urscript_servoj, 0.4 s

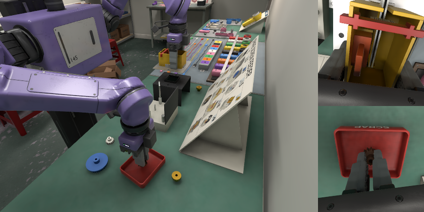R joints 111 49 56 96 -54 -84 66, 530 -258 823, 0 0 -100, 0 100 0, 12. L joints 147 19 33 103 -17 -72 61, 485 141 947, 0 0 -100, 0 100 0, 64. Torso joints 661. Base. Camera 729 -513 1244, -37 71 -60, 90 43 -5
servoj([1.9293, 0.8491, 0.9819, 1.6820, -0.9400, -1.4704, 1.1571]) # right
rq_move(222) # right
servoj([2.5655, 0.3321, 0.5698, 1.8021, -0.2951, -1.2558, 1.0609]) # left
rq_move(80) # left
set_torso([0.661])
set_base([0.000, 0.000, 0.0000])

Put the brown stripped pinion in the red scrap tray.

servoj([1.8980, 0.8414, 0.9734, 1.6755, -0.9756, -1.4264, 1.1467]) # right
rq_move(255) # right
servoj([2.5659, 0.3322, 0.5710, 1.7997, -0.2901, -1.2620, 1.0613]) # left
rq_move(107) # left
set_base([0.000, 0.000, 0.0001])
